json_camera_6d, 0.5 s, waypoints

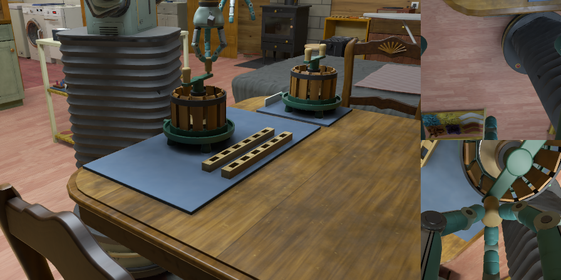R -5 -255 1227, 0 93 37, -90 -16 39, 18, tips 0 -16 145, 16 9 146, -14 9 146. L 98 -497 1622, 1 93 37, -20 36 -91, 142, tips 0 82 147, 71 -41 147, -71 -41 147. Base. Camera 1186, -1 -93 -37
{"right": {"position": [-0.005, -0.255, 1.227], "rotation": [-0.426, 0.332, -0.842, -0.905, -0.159, 0.395], "gripper": 0.018, "thumb": [0.000, -0.016, 0.145], "index": [0.016, 0.009, 0.146], "middle": [-0.014, 0.009, 0.146]}, "left": {"position": [0.098, -0.497, 1.622], "rotation": [0.979, 0.069, -0.192, -0.204, 0.364, -0.909], "gripper": 0.142, "thumb": [0.000, 0.082, 0.147], "index": [0.071, -0.041, 0.147], "middle": [-0.071, -0.041, 0.147]}, "base": [0.000, 0.000, 0.000]}

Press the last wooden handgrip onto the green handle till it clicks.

{"right": {"position": [-0.006, -0.236, 1.234], "rotation": [-0.426, 0.332, -0.842, -0.905, -0.159, 0.395], "gripper": 0.023, "thumb": [0.000, 0.012, 0.127], "index": [-0.020, -0.013, 0.115], "middle": [0.021, -0.010, 0.115]}, "left": {"position": [0.098, -0.497, 1.622], "rotation": [0.979, 0.070, -0.192, -0.204, 0.365, -0.909], "gripper": 0.142, "thumb": [0.000, 0.082, 0.147], "index": [0.071, -0.041, 0.147], "middle": [-0.071, -0.041, 0.147]}, "base": [0.000, 0.000, 0.000]}
